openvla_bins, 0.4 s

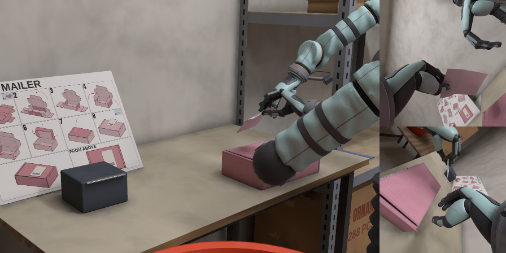R 260 -38 1462, -18 93 33, -81 5 -58, 26, tips 13 20 105, 18 59 106, 3 59 105. L 197 -41 1314, -81 37 46, 32 93 -20, 0, tips 13 -36 104, 18 -46 105, 3 -44 105. Base. Camera 471, 1 -97 -25

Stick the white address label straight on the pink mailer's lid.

129 128 129 128 128 128 83 128 128 128 128 128 128 128 128 128 154 137 156 128 128 128 0 128 128 128 128 128 128 128 128 128 128 128 128
